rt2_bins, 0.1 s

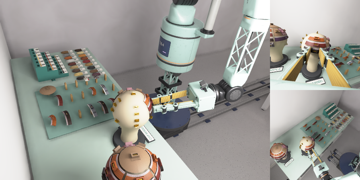R 574 540 215, 92 -33 -19, -34 -94 0, 38. Camera 1040 1067 788, -44 -68 -59, -87 49 8

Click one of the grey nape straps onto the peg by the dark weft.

0 127 139 133 133 126 129 200
